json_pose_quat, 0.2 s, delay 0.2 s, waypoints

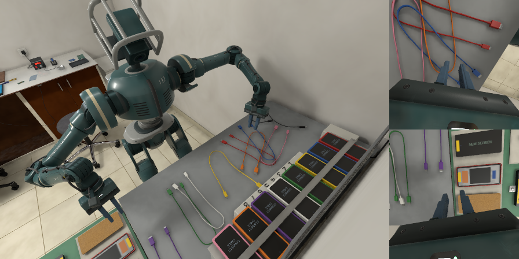R 381 -345 127, 34 6 -94, 15 -99 0, 28. L 364 396 71, 4 -20 -98, -98 -20 0, 24. Base. Camera 834 -258 766, -63 40 -66, 61 79 -10
{"right": {"position": [0.381, -0.345, 0.127], "rotation": [0.016, -0.982, -0.075, -0.172], "gripper": 0.028}, "left": {"position": [0.364, 0.396, 0.071], "rotation": [0.066, 0.771, -0.628, 0.082], "gripper": 0.024}, "base": [0.000, 0.000, 0.000]}

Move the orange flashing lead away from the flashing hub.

{"left": {"position": [0.353, 0.407, 0.058], "rotation": [0.065, 0.769, -0.631, 0.078]}}
